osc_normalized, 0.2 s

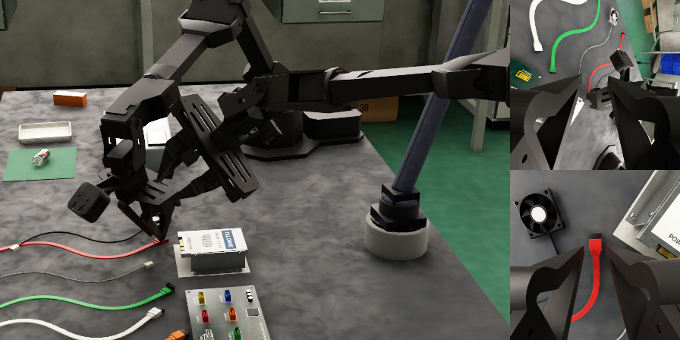R 372 -101 21, -23 -12 -97, -47 88 1, 24. L 376 63 179, 54 -42 -73, 40 -63 66, 28. Camera 578 1075 664, -27 -87 -41, -96 29 2

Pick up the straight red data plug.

[-0.003, -0.001, -0.051, -0.002, -0.003, -0.001, 0.27, 0.000, 0.000, 0.000, 0.000, 0.000, 0.000, 0.15]
